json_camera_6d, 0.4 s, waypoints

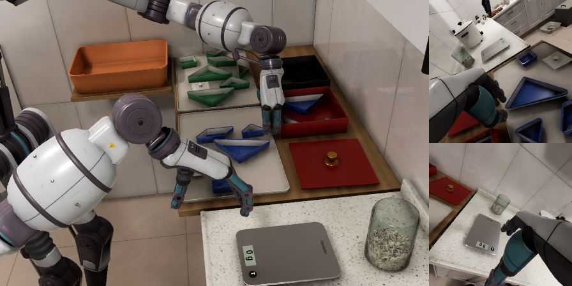R -9 124 968, 6 81 58, 99 1 -12, 119, tips 21 -14 152, 30 130 154, 6 130 155. L 163 -55 1414, 4 77 64, -14 -63 77, 18, tips 21 -38 153, 34 -77 155, 9 -77 154. Base. Camera 864, -6 -81 -58
{"right": {"position": [-0.009, 0.124, 0.968], "rotation": [0.100, -0.583, 0.806, 0.993, 0.009, -0.117], "gripper": 0.119, "thumb": [0.021, -0.014, 0.152], "index": [0.030, 0.130, 0.154], "middle": [0.006, 0.130, 0.155]}, "left": {"position": [0.163, -0.055, 1.414], "rotation": [-0.989, 0.125, -0.082, -0.143, -0.628, 0.765], "gripper": 0.018, "thumb": [0.021, -0.038, 0.153], "index": [0.034, -0.077, 0.155], "middle": [0.009, -0.077, 0.154]}, "base": [0.000, 0.000, 0.000]}

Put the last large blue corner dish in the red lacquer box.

{"right": {"position": [-0.009, 0.124, 0.968], "rotation": [0.100, -0.582, 0.807, 0.993, 0.009, -0.117], "gripper": 0.119, "thumb": [0.021, -0.014, 0.152], "index": [0.030, 0.130, 0.154], "middle": [0.006, 0.130, 0.155]}, "left": {"position": [0.112, -0.001, 1.376], "rotation": [-0.803, 0.381, -0.458, -0.592, -0.593, 0.546], "gripper": 0.018, "thumb": [0.021, -0.038, 0.153], "index": [0.034, -0.077, 0.155], "middle": [0.009, -0.077, 0.154]}, "base": [0.000, 0.000, 0.000]}
